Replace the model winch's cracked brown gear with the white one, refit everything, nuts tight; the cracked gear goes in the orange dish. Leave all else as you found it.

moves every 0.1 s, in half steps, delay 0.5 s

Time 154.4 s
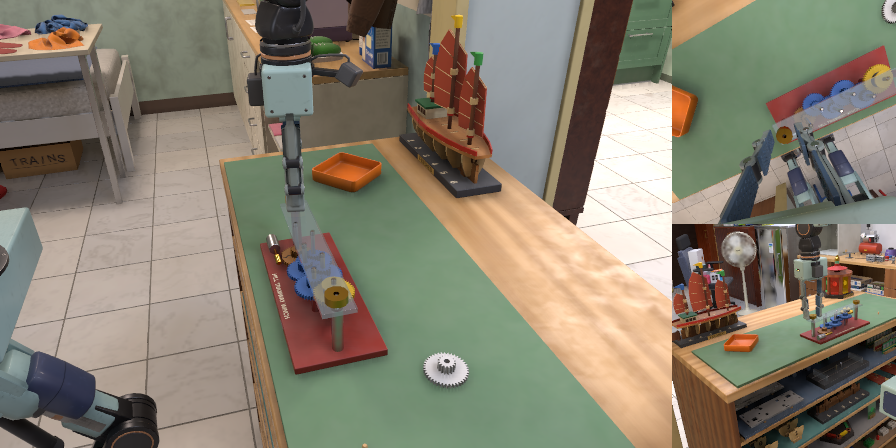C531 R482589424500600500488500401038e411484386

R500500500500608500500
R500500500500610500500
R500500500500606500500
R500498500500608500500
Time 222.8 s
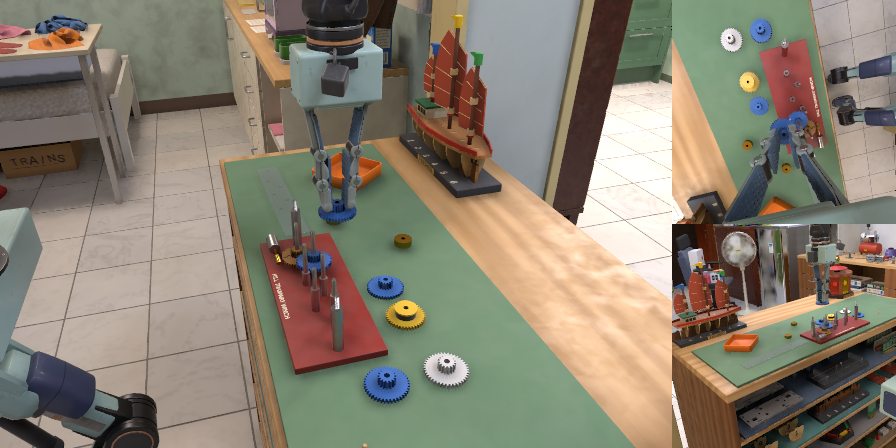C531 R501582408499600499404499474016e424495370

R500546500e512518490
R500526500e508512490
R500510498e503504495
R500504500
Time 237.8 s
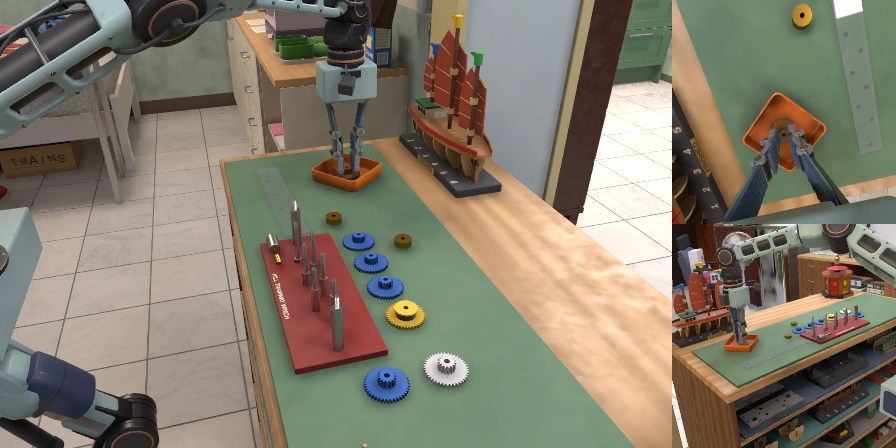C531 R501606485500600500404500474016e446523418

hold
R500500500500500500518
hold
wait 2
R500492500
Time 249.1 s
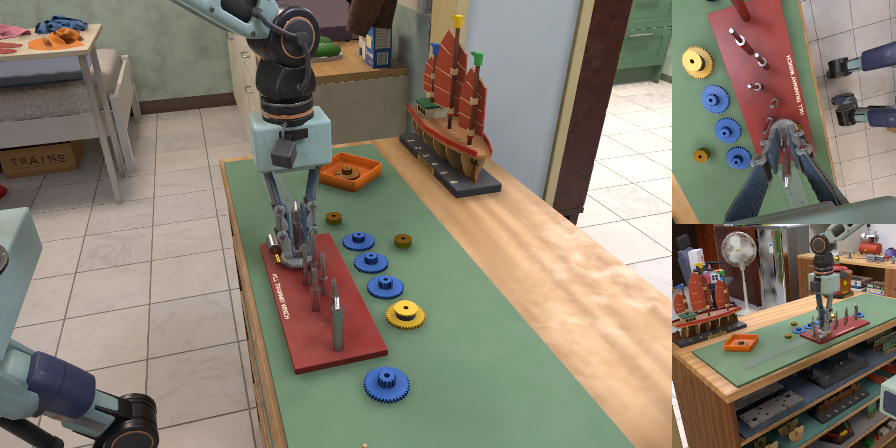C531 R483603411500600500404500473019e418490369

R500458500
R502432502
R509420506
R535434526
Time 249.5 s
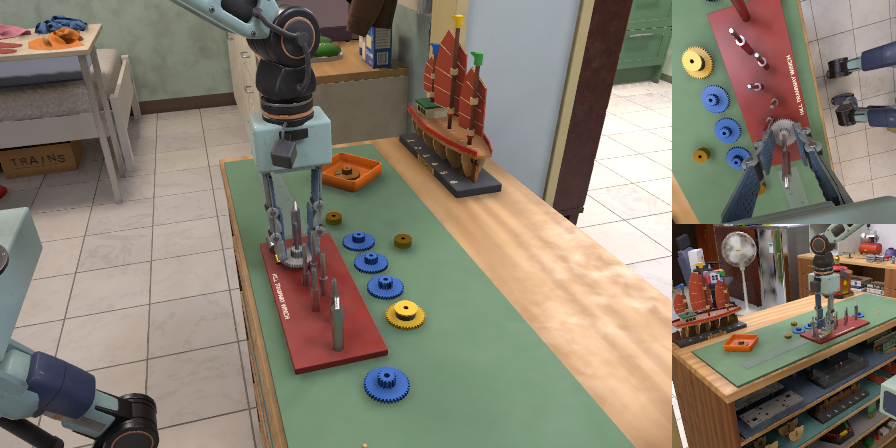C531 R483603411500600500404500473034e418490370

R563460543e557532512
R584492558
R584518558
R566548549
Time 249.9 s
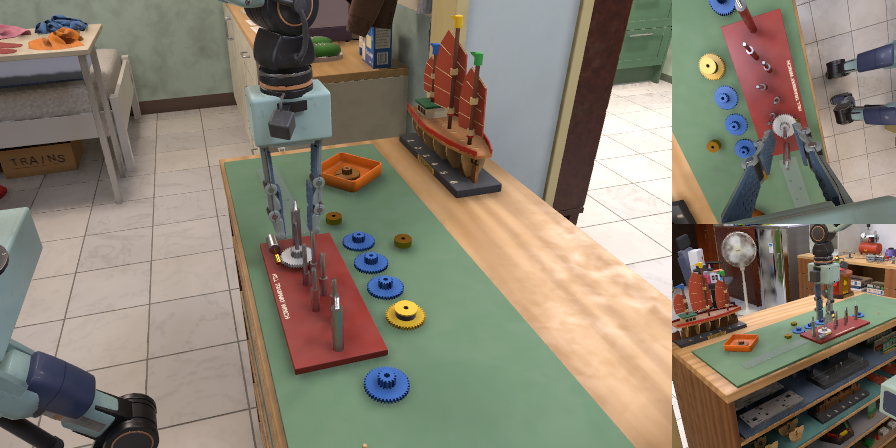C531 R483590412501600500404501473034e413487371

R544568531
R523562514
R507542505
R500520502
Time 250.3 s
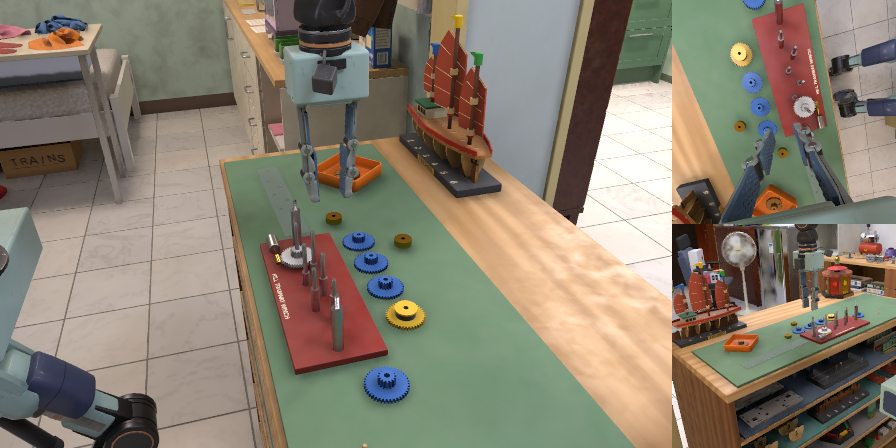C531 R499586423500600500404500473034e428496376

hold
hold
hold
R500510500
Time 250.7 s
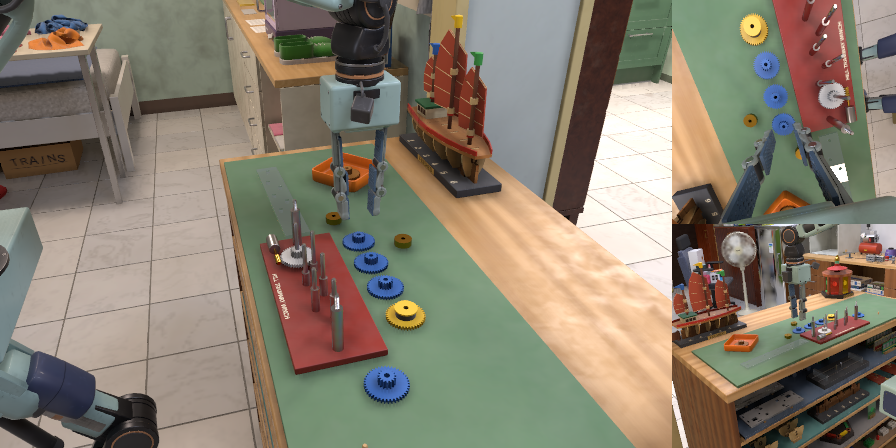C531 R505598427500600500404500473034e436503379

R500524500
R500534500
R500534500
R500526500
R500518500
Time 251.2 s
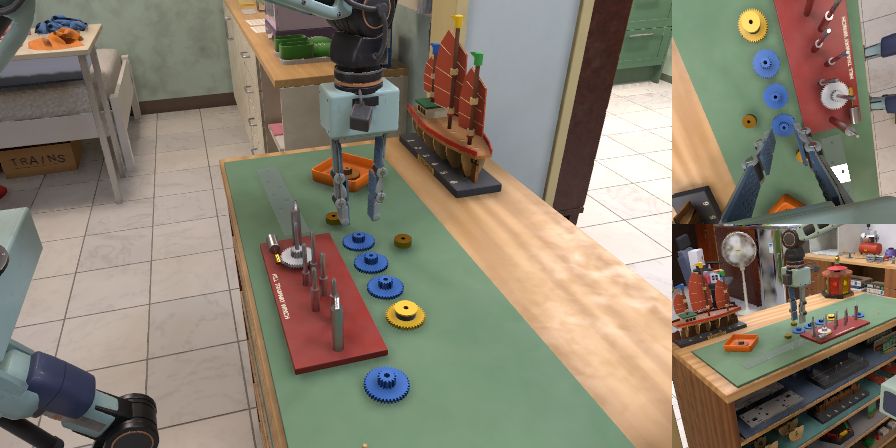C531 R505599427500600500404500473034e436503378

hold
hold
R500500500500500500475
hold
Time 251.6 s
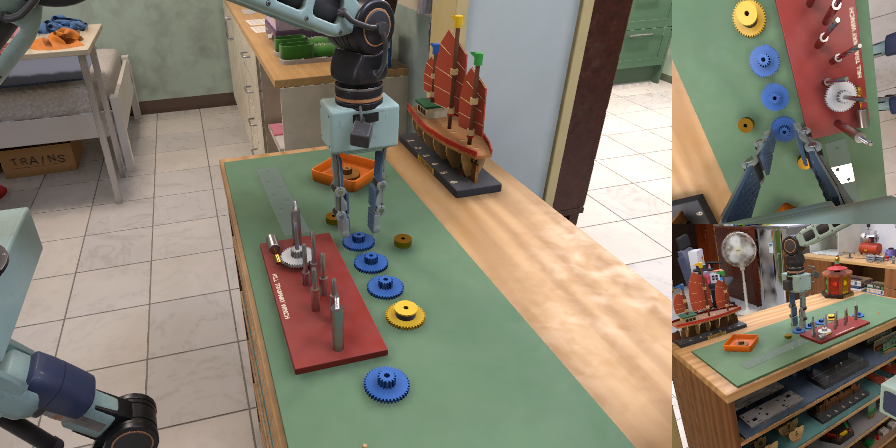C531 R505605427500600500404500473034e438506378

R500500500
hold
hold
hold
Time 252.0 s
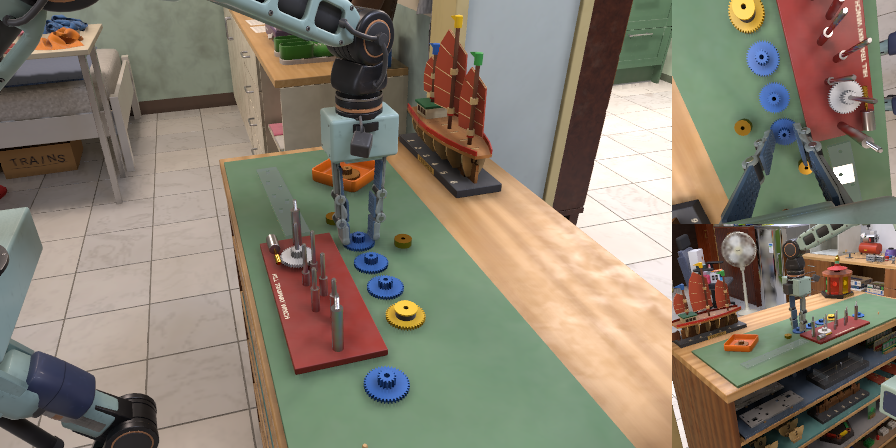C531 R505607427500600500404500473034e438506379

hold
hold
R500482500
R500460498e491490496
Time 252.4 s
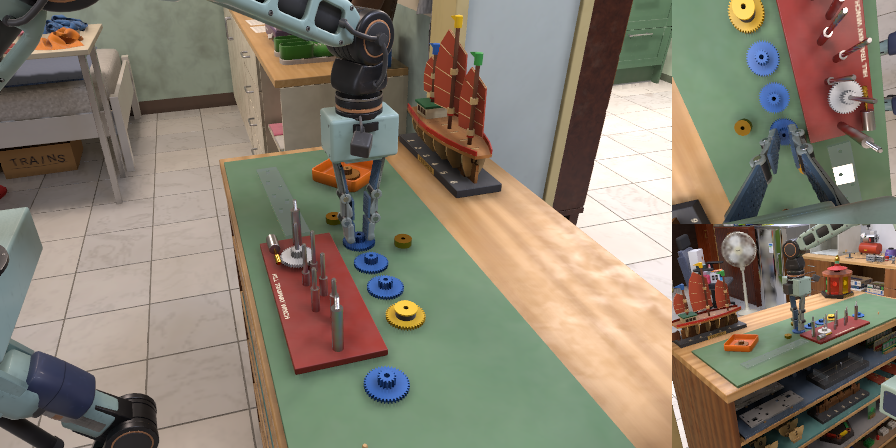C531 R505607427500600500404500473017e438506379

R497432496e481480495
R495414493e473472497
R482408481e462464491
R471418463
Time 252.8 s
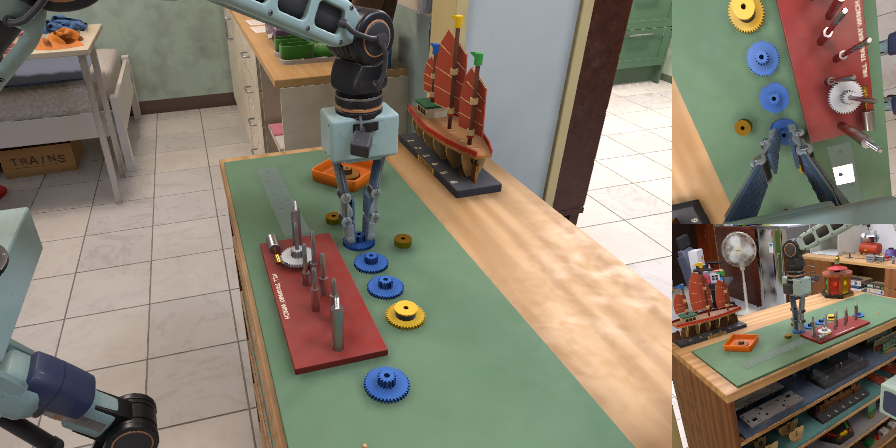C531 R505606427500600500404500473016e438505379

R455448441
R445478431
R444502429
R452516440
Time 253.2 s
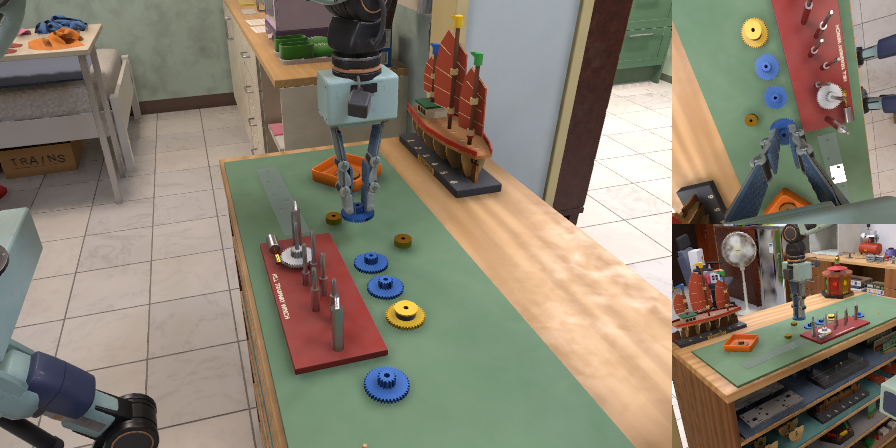C531 R503589425501600500404500473016e432499377

R471522463
R487522486
R497514496
R500506498
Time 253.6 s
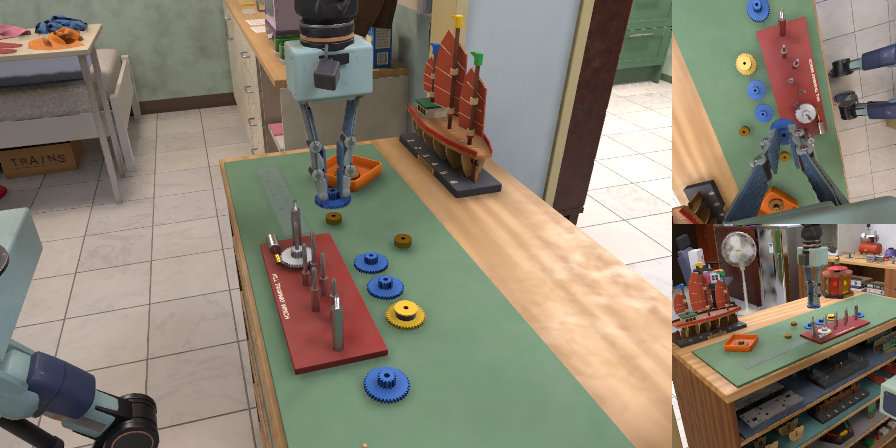C531 R493582411501600500404501473016e417490371

hold
hold
hold
R500504500
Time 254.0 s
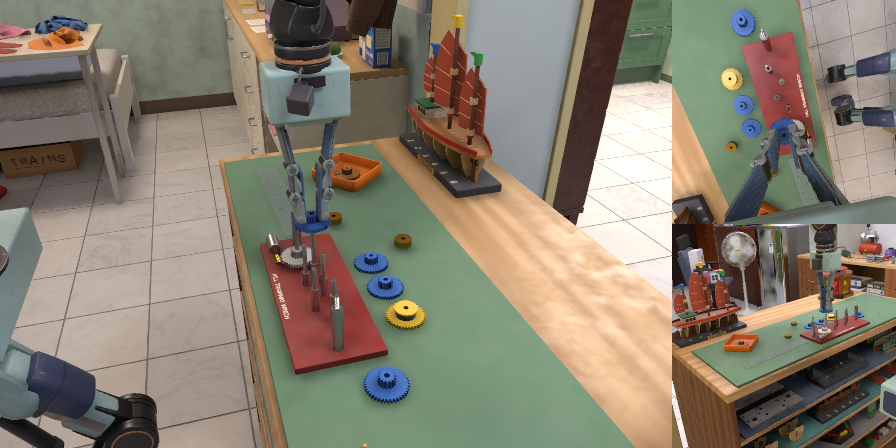C531 R489586406500600500404500473016e414488369

R500508500
R500510500
R500510500
R500510502
R500510502
R500512500
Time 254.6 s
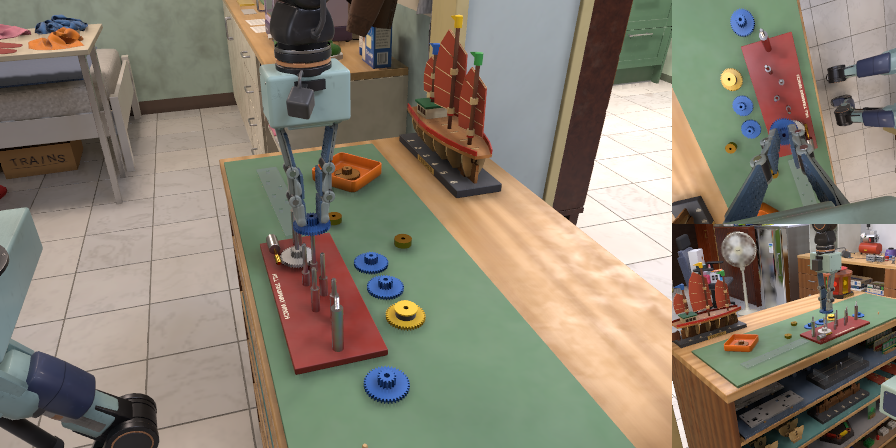C531 R489587406500600500404500473016e414489369

R500510500
R500510500
R500510500
R500512500
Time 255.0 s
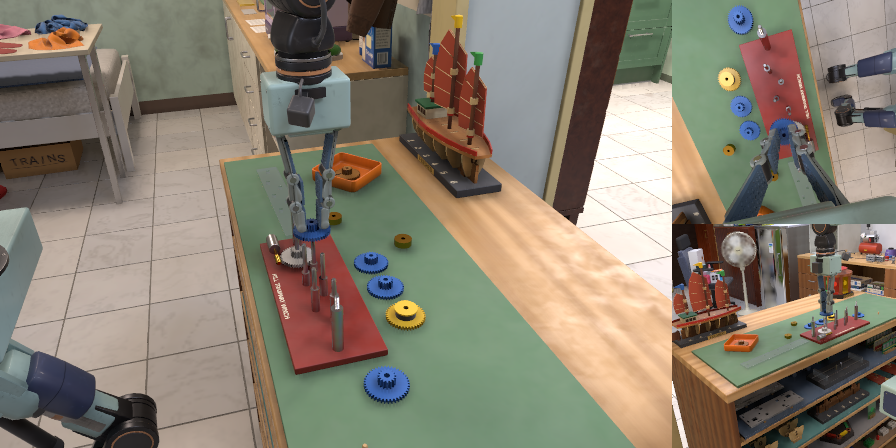C531 R489589406500600500404500473016e415489368

R500512500
R500510500
R500510500
R500510498
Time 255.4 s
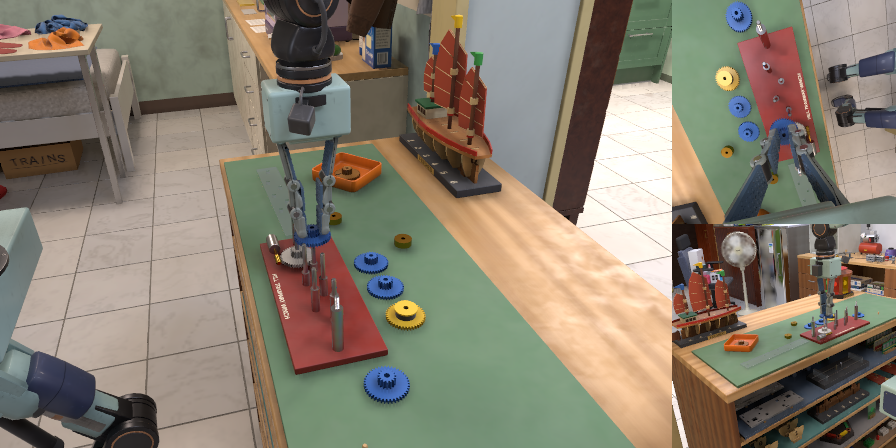C531 R489592406500600500404500473016e416490368

R500512498
R500510500
R500510500
R500510500
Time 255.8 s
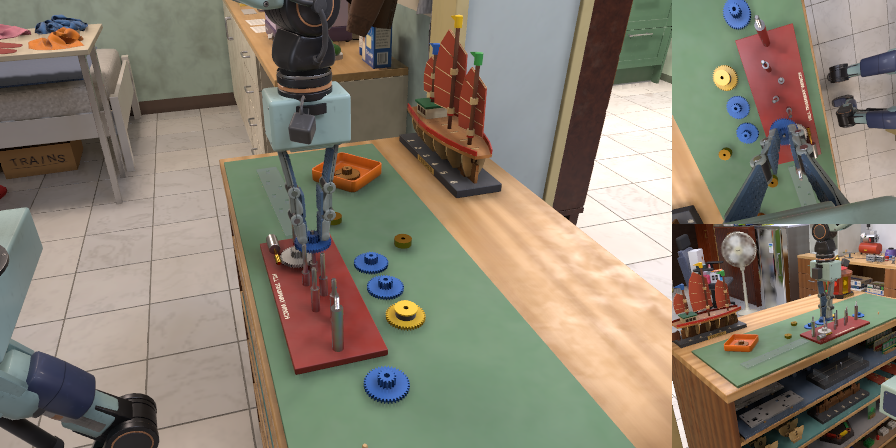C531 R489594406500600500404500473016e417490368

R500510500
R500510500
R500510500
R500512500
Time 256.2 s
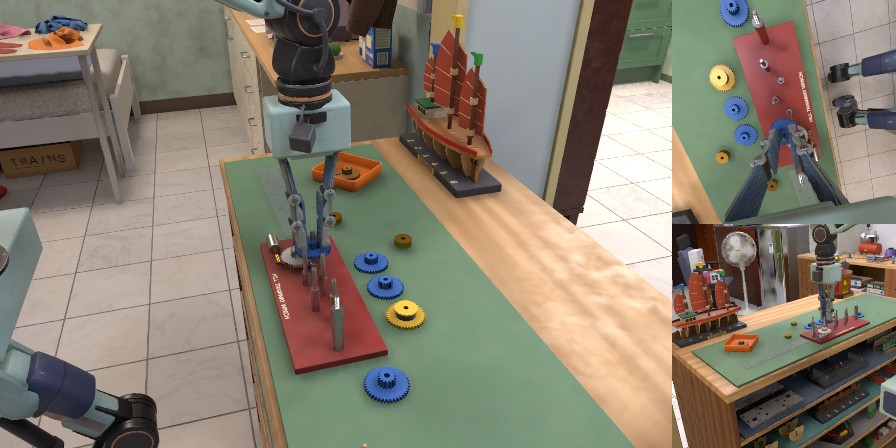C531 R489596406500600500404500473016e418491368

R500512500
R500510500e507506493
R500510500
hold
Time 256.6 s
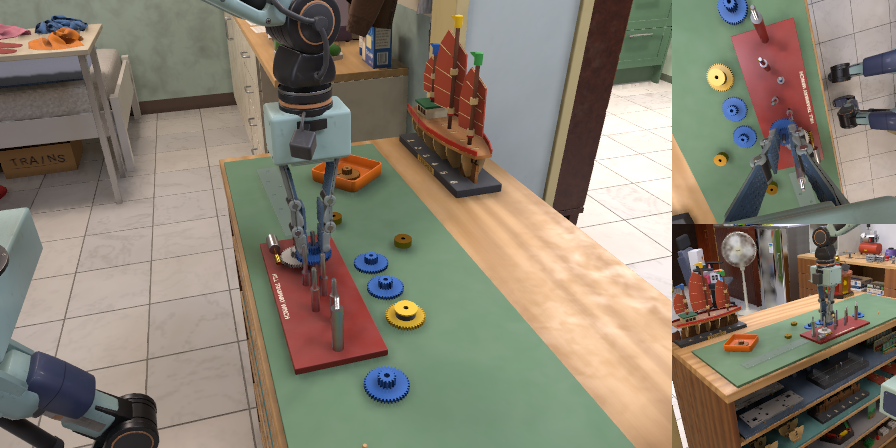C531 R489599406500600500404500473016e419492368

hold
R500500500
hold
hold
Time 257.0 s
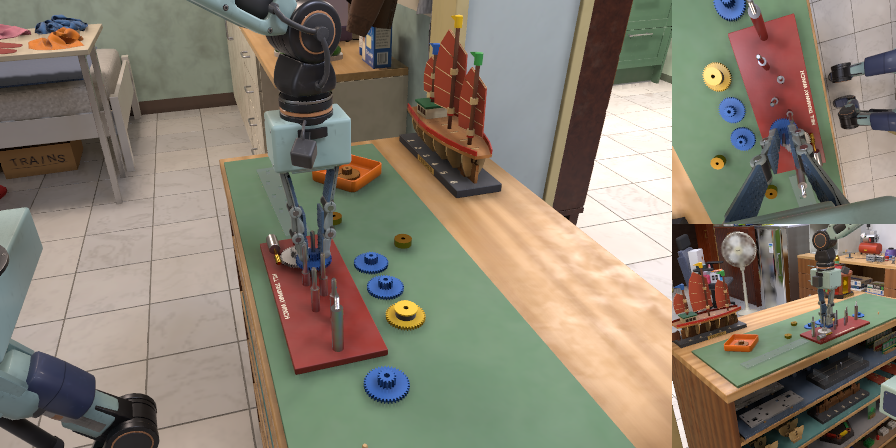C531 R489601406500600500404500473016e420493367

hold
hold
hold
R500500500500500500518
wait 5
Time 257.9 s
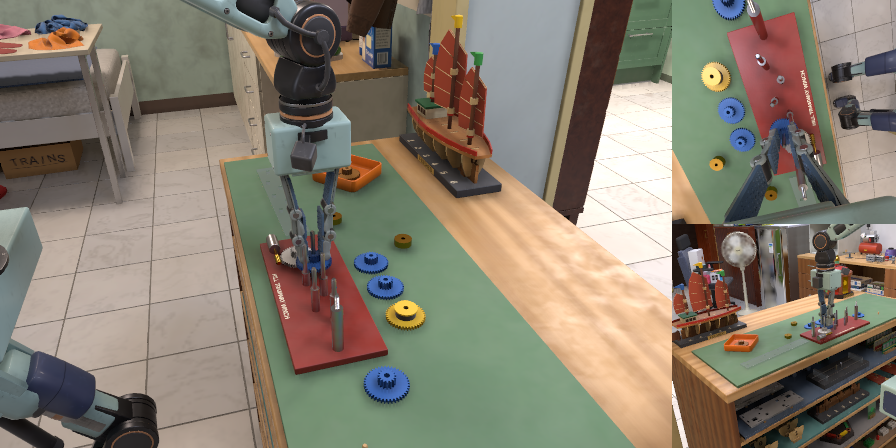C531 R489601406500600500404500473018e420493367

R500494500
R500478500
R500456502
R502434502
R515430503
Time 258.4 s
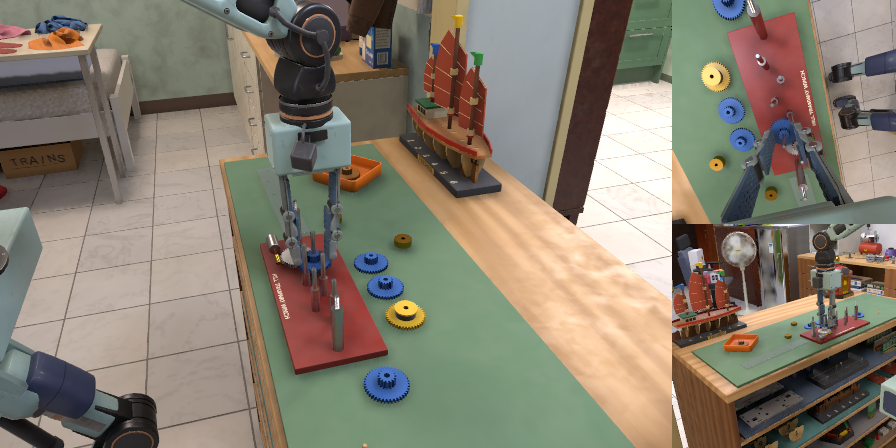C531 R489601406500600500404500473035e420493367

R545444512
R569472524
R582506528
R575536523
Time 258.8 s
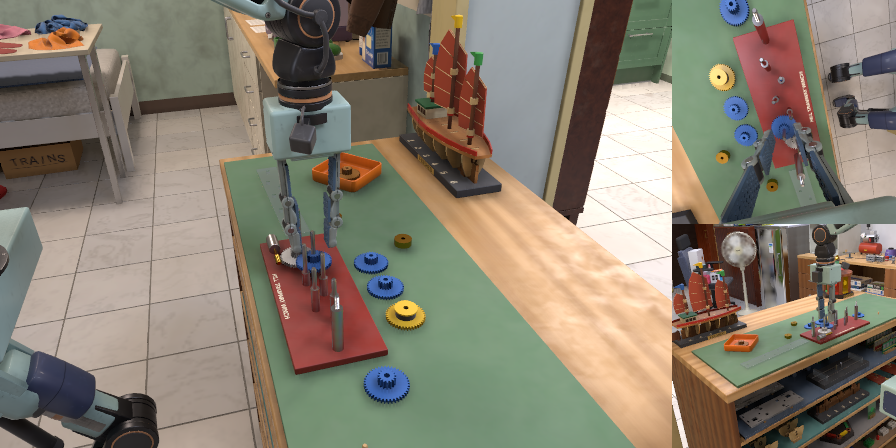C531 R489593406500600500404500473035e417490368

R552560517
R526562509
R509548502
R502530500e509510492
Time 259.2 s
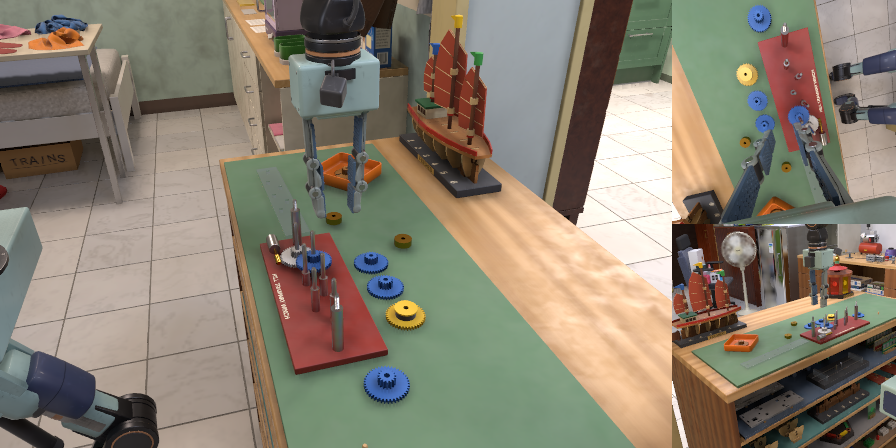C531 R502585410500600500404500473035e426496371

Re505506493
hold
hold
hold
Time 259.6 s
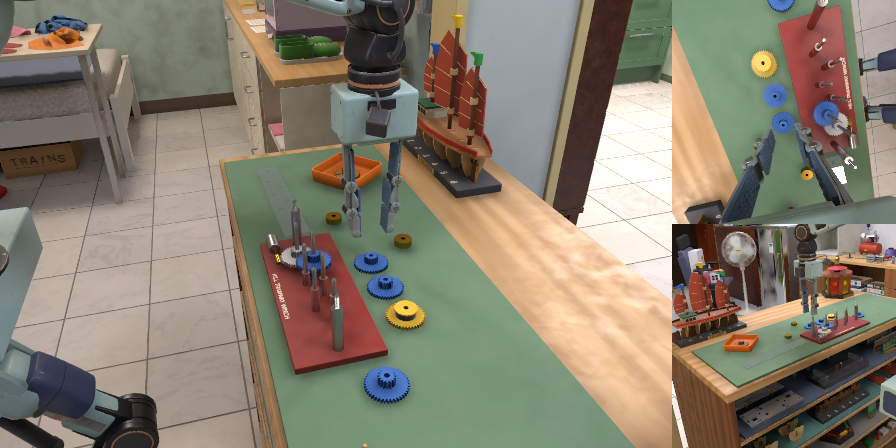C531 R509597413499600500404499473035e435503372

R500512500
R500524500
R498532500
R498532500
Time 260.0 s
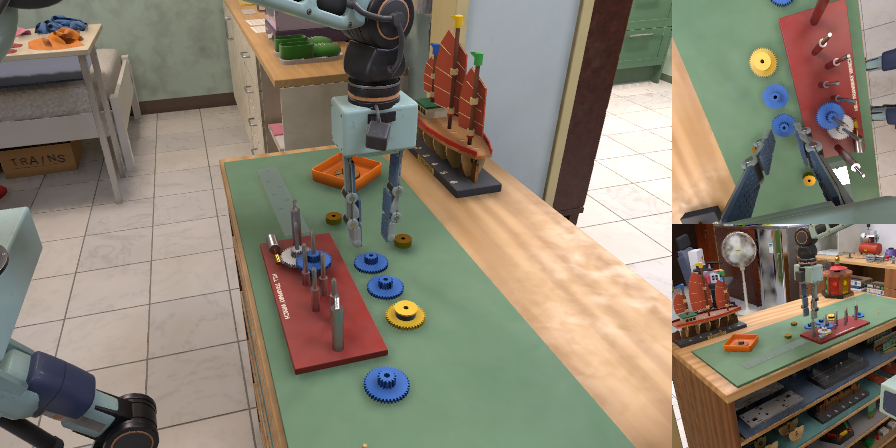C531 R509598412500600500404500473035e435504371

R500526500
R500518500
R500508500
hold
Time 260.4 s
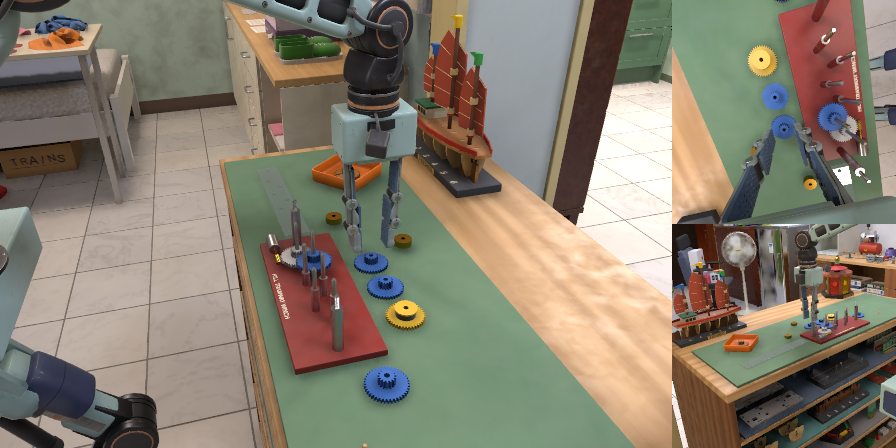C531 R509603412500600500404500473035e436505371

hold
R500500500500500500474
hold
hold
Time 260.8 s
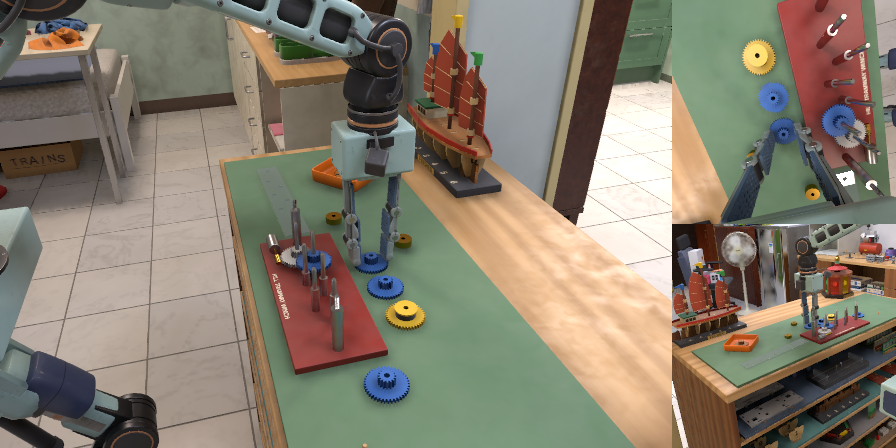C531 R509607413500600500404500473035e437507371

hold
hold
hold
hold
hold
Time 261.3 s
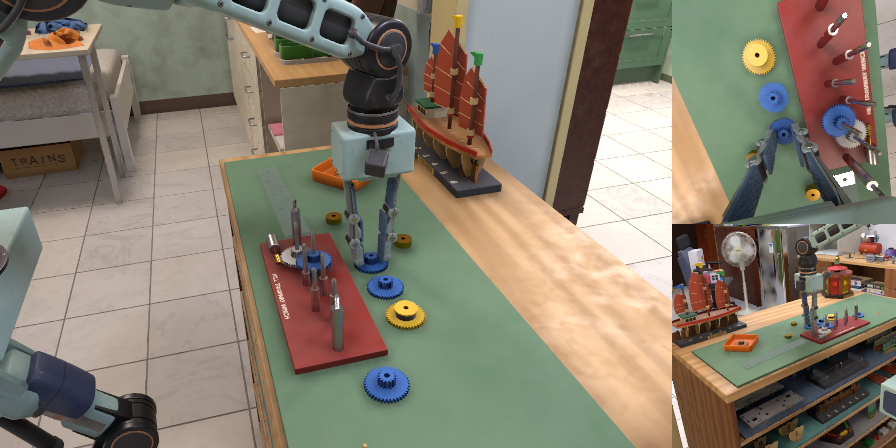C531 R509607413500600500404500473017e437507371

R500482500
R500460500
R498432498
R493414495
R477408484
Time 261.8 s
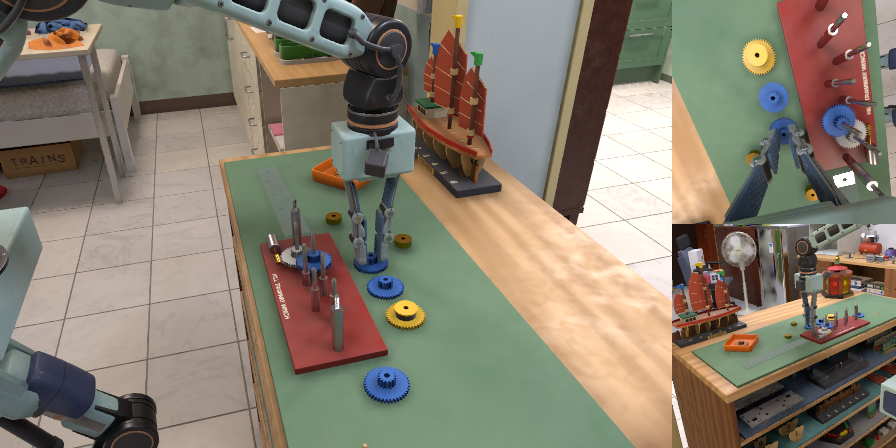C531 R509607413500600500404500473016e437507371

R456420473e444456484
R436450461e431452476
R424478451e422452476
R424502453
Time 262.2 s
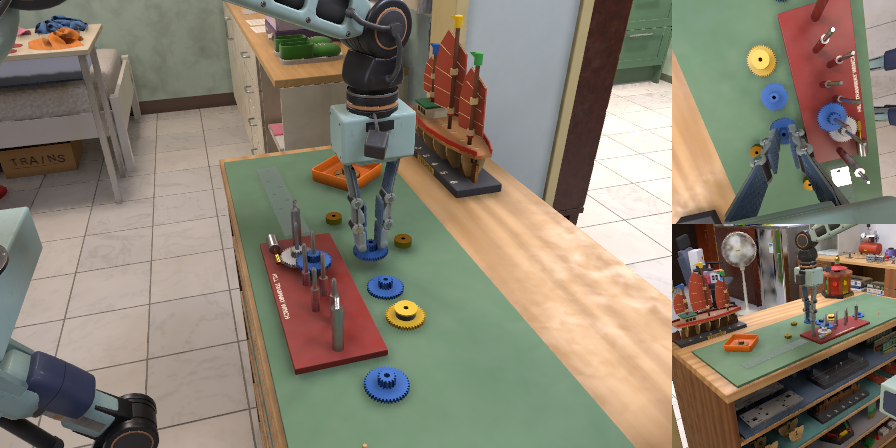C531 R508596412500600500404500473016e433501372

R434516459
R461522475
R484522489
R495516497
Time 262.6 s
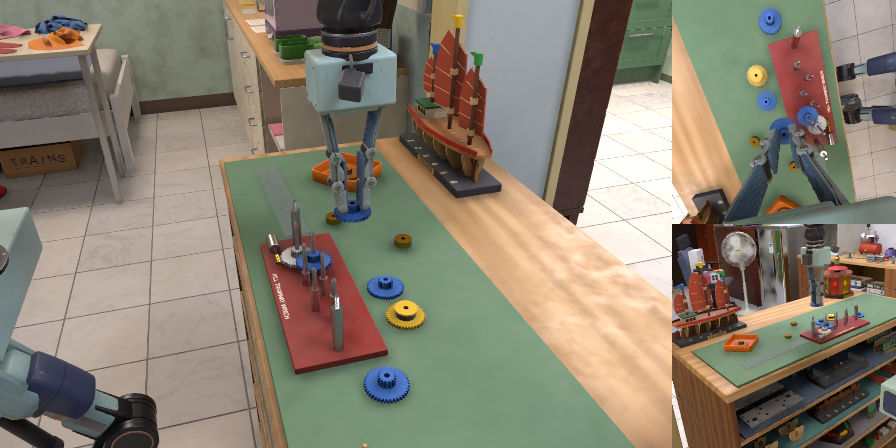C531 R498582406501600500404501473016e418491368

hold
hold
hold
R502502500
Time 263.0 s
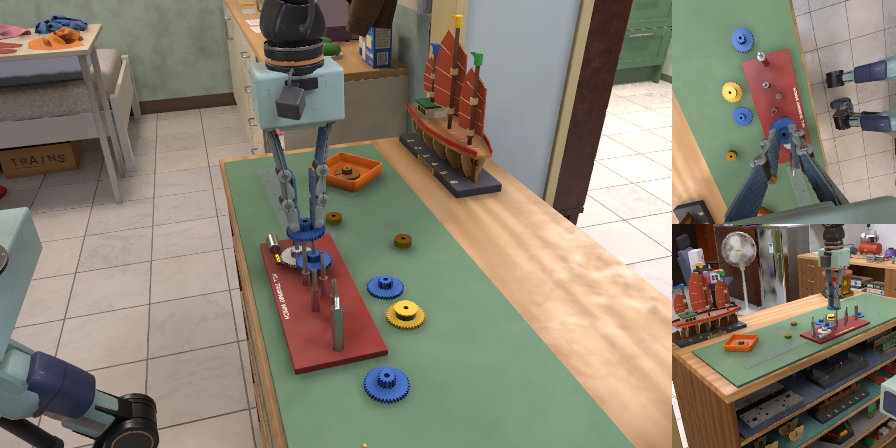C531 R486585398500600500404500473016e410487366

R502506502
R502510502
R500510502
R500510500
R500510500
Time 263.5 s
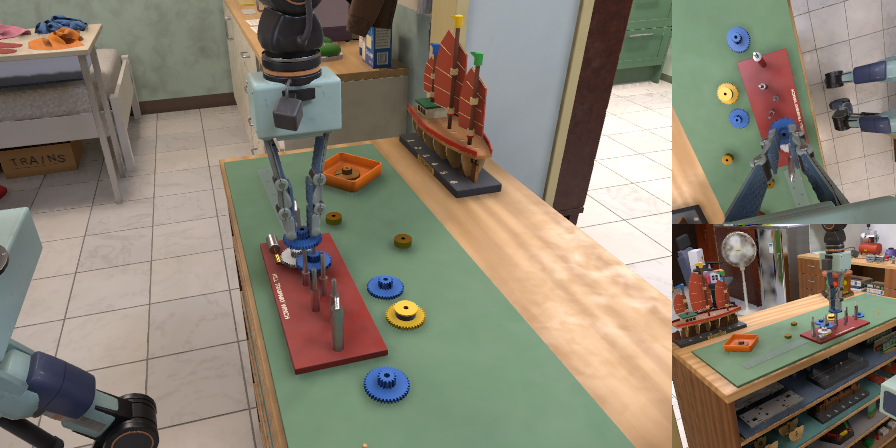C531 R486587398500600500404500473016e410487366

R500512500
R498512500
R500512500
R500510500
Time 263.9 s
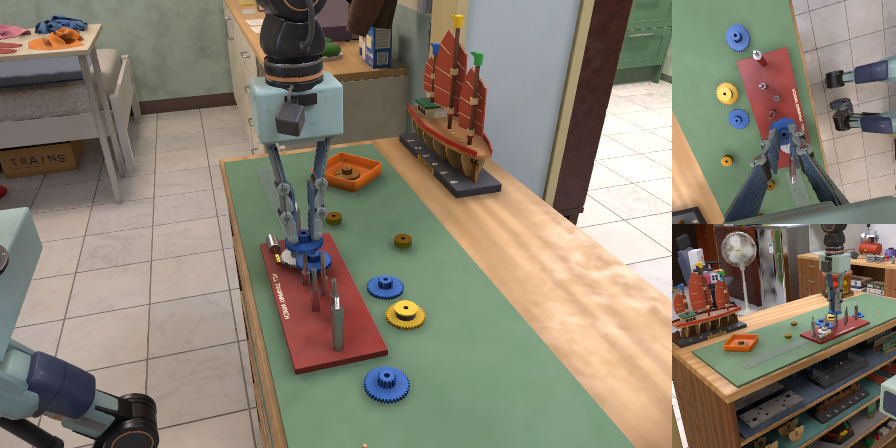C531 R486589398500600500404500473016e411487366

R500510500
R500510500
R500512500
R500512500
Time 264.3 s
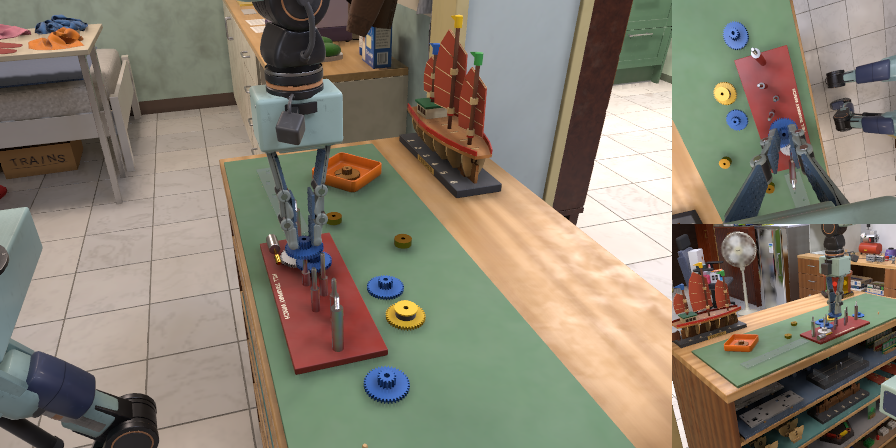C531 R486591398500600500404500473016e412488365

R500510500
R500510500
R500510500
R500510500
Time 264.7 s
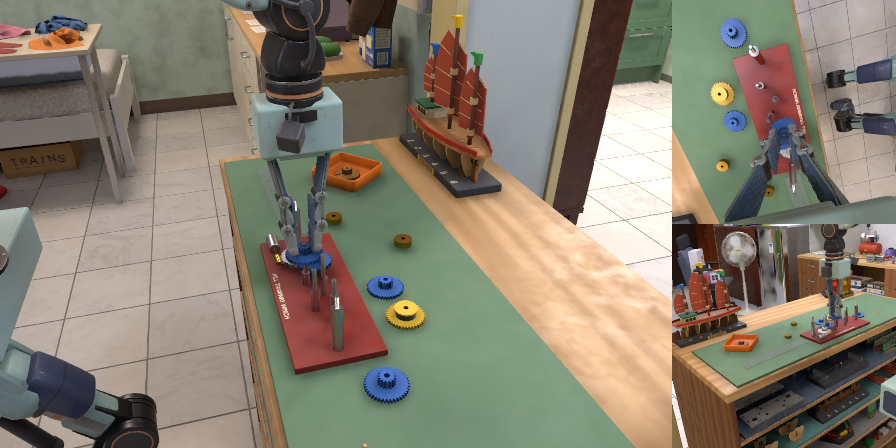C531 R486593398500600500404500473016e413489365

R500510500
R500512500
R500512500
R500510500
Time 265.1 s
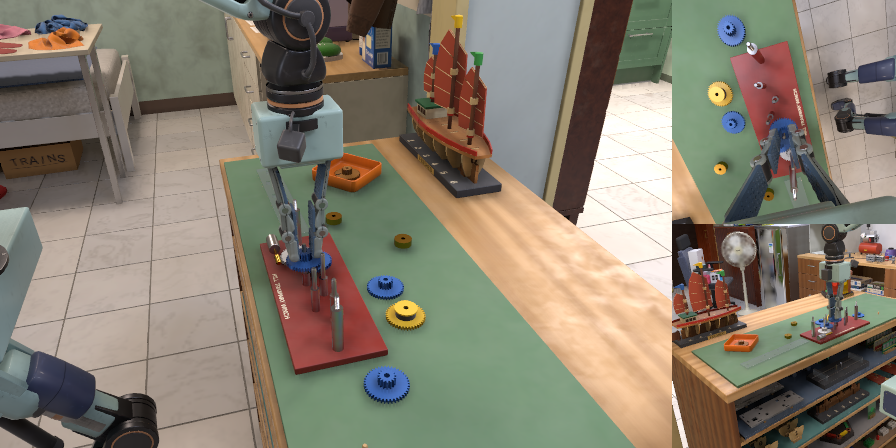C531 R486596398500600500404500473016e414489365

R500508500
hold
hold
R500500500500500500518
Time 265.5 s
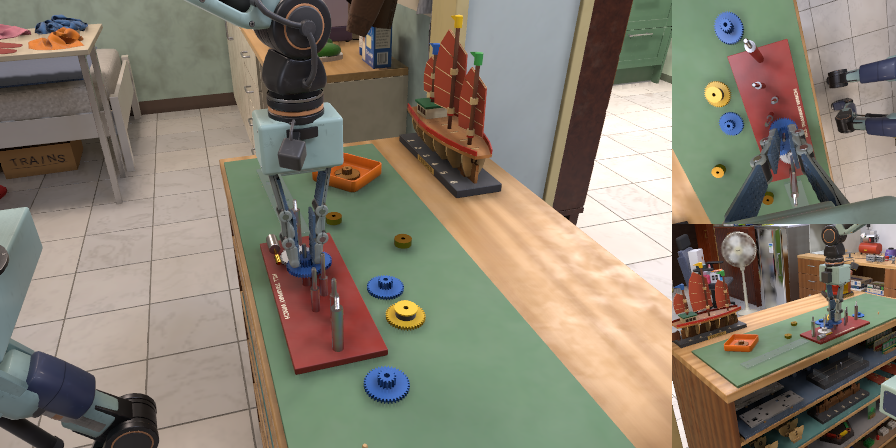C531 R486598398500600500404500473016e415490365

hold
hold
hold
R500498500
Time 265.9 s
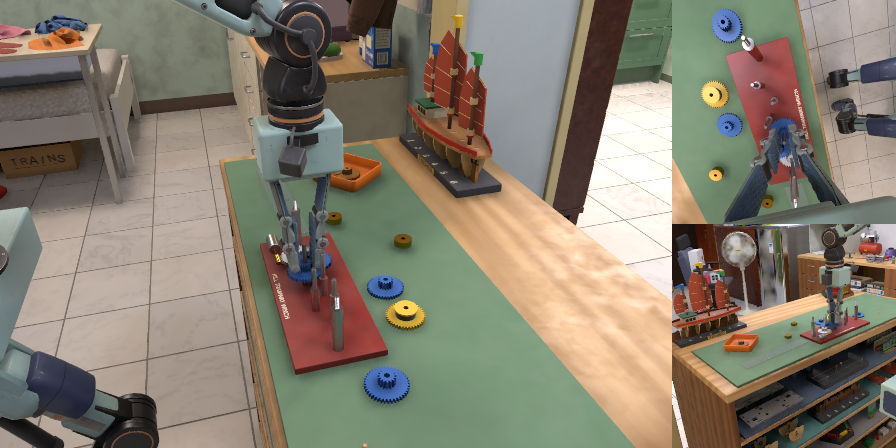C531 R486599398500600500404500473016e415490365

R500482500
R500462500
R506442501
R518434501
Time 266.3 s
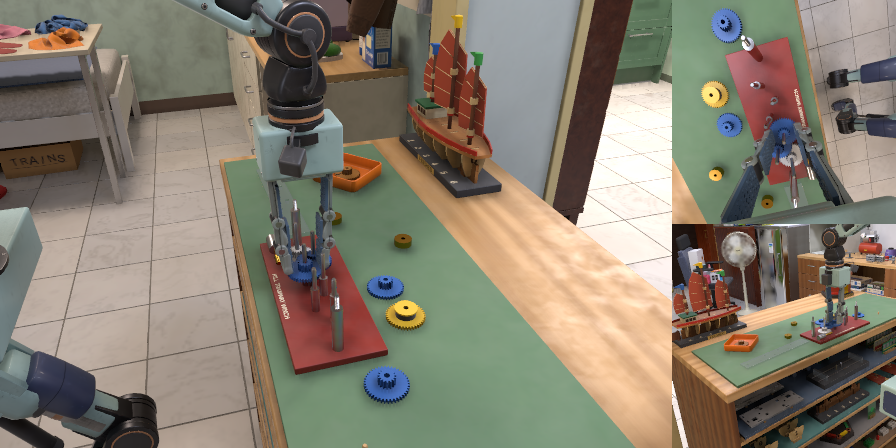C531 R486599398500600500404500473035e415490365

R553446498e526516495
R583472497e563542490
R601502498
R596526501
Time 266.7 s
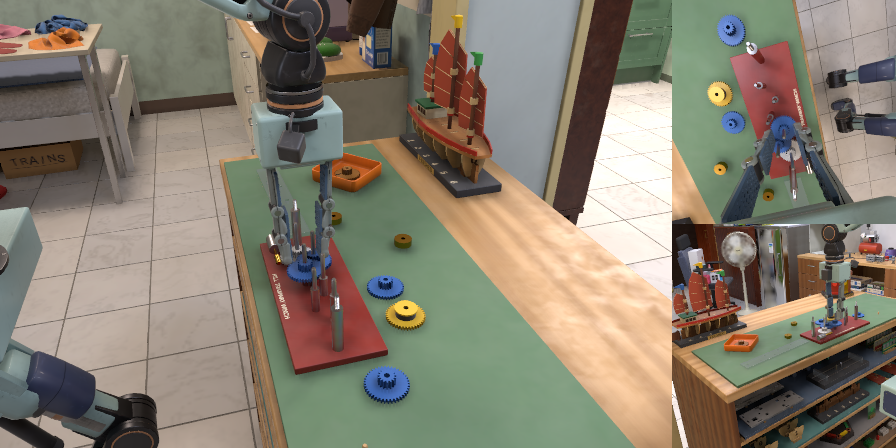C531 R487592398500600500404500473035e412488366

R571552501
R544566498
R522558498
R506538501
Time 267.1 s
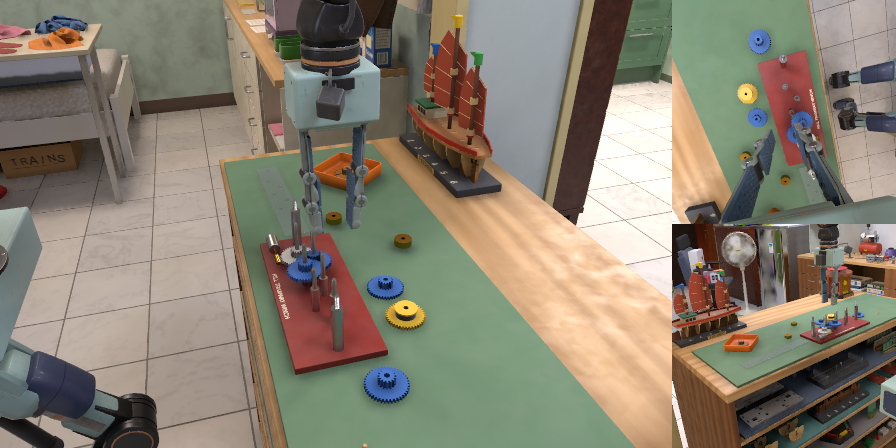C531 R502585398500600500404500473035e423495365

R500518500
R500506500
hold
hold
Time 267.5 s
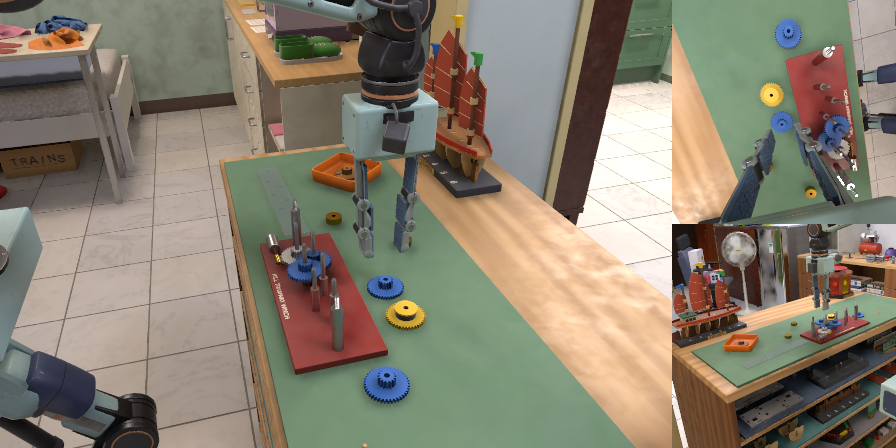C531 R513596398499600500404499473035e434505366

R500512500
R500524500
R500532500
R500532500
R500526500
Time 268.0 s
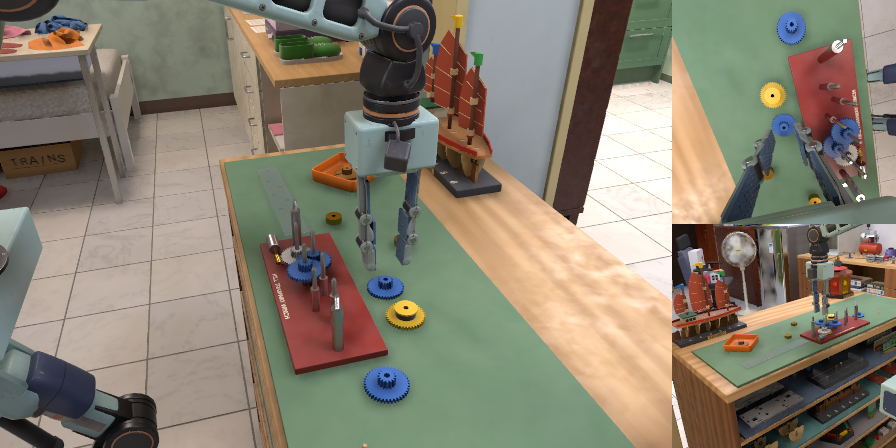C531 R513598398500600500404500473035e434506366

R500518498
R500508500
R500502500
hold
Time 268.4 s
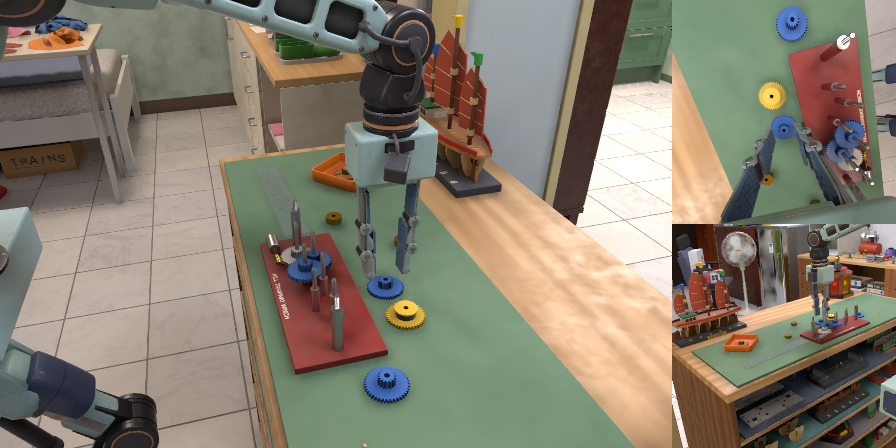C531 R513604398500600500404500473035e436507366

R500500500500500500474
hold
hold
hold
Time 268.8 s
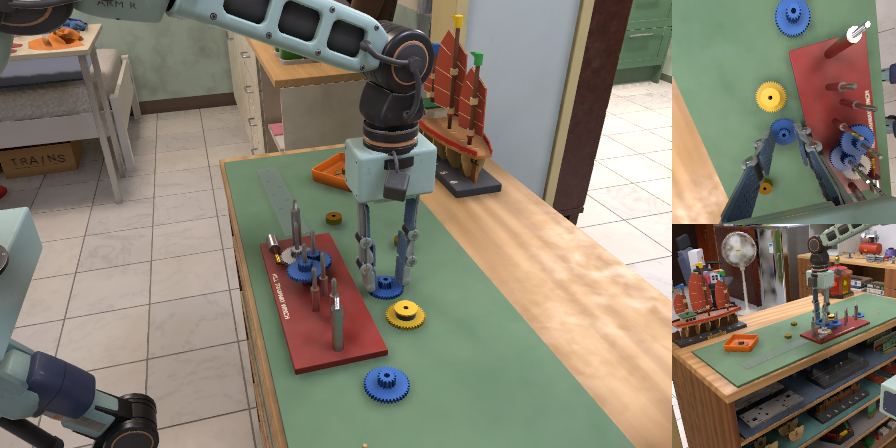C531 R513607398500600500404500473035e437508365

hold
hold
hold
hold
